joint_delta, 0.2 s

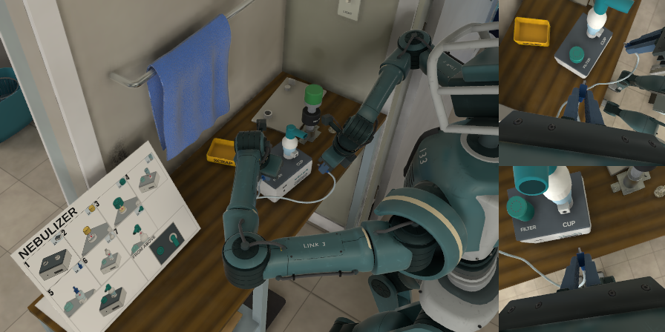R joints 90 24 -107 121 -119 80 104, 398 -53 103, 36 -2 -93, -4 -100 1, 12. L joints 86 50 -87 105 -84 67 -21, 473 133 176, 11 -41 -91, -96 -27 1, 12. Torso joints 403. Base. Camera -74 859 1196, 43 -52 -74, -77 -64 1

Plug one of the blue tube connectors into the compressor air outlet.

R475438508456501501525495 L479454484409512426457495 T497 B500500500
